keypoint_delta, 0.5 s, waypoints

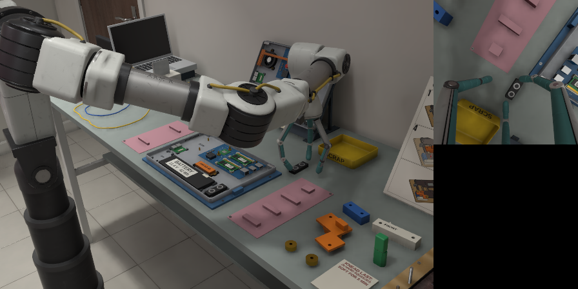R 187 652 1110, 0 100 -1, -64 0 77, 72, tips 0 -43 199, 37 21 200, -36 21 200. Base. Camera 680, -4 46 89, 100 8 0

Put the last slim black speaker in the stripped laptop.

R492492509488501515513501485t500509499i488493499m511493499 B500500500
